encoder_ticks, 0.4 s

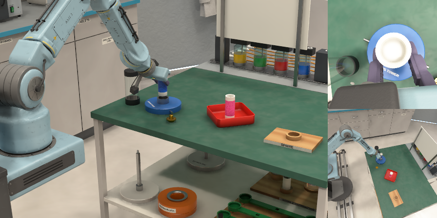R joints -11 52 -10 101 -7 -20 24, 721 46 108, 71 3 -71, 4 -100 0, 32. Torso joints 556. Base. Camera -799 -1170 762, 73 57 -37, 61 -79 -2
1919,2637,1933,3193,1964,1819,2323,32,556,0,0,2048

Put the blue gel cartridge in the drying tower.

1915,2643,1929,3192,1968,1814,2321,0,556,0,0,2048
